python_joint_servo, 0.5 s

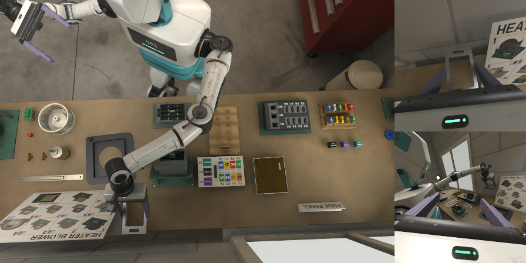R joints 13 56 37 110 -35 90 -16, 320 -276 340, 14 99 -7, 93 -16 -33, 128. L joints 105 16 -97 48 -108 80 61, 737 237 181, 51 27 -82, 47 -88 0, 88. Torso joints 291. Base. Camera 529 396 1095, -19 -10 -98, -46 89 0
right.servo_j([0.234, 0.979, 0.641, 1.925, -0.619, 1.572, -0.276])
right.gripper.move(0.128)
left.servo_j([1.830, 0.277, -1.697, 0.833, -1.878, 1.389, 1.064])
left.gripper.move(0.088)
torso.move(0.291)
base.move(0.000, 0.000, 0.000)

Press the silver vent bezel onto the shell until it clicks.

right.servo_j([0.232, 0.978, 0.646, 1.928, -0.618, 1.573, -0.274])
left.servo_j([1.832, 0.282, -1.698, 0.843, -1.879, 1.390, 1.069])
left.gripper.move(0.078)
base.move(-0.046, 0.000, 0.000)
